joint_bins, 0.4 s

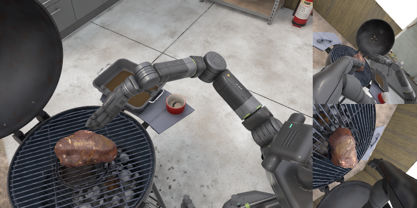R joints 149 57 -107 82 92 -51 -75, 723 -389 224, 79 -47 -38, 34 87 -35, 96, tips 15 -28 114, 21 122 114, 4 122 115, -12 122 111, -28 116 93. L joints 95 31 -17 122 84 -77 104, 452 38 318, -17 -97 -19, -99 17 4, 96, tips 15 12 123, 21 -106 124, 4 -106 125, -13 -107 122, -28 -104 102. Torso joints 74. Camera 627 254 971, -12 -63 -77, -98 18 0

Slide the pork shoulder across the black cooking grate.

113 112 139 100 168 109 140 255 128 128 128 128 128 128 128 128 128 128 128 128 128 128 128 128 128 128 128 128 128 128 255 128 128 128 128 128 128 128 128 128 128 128 128 128 128 128 128
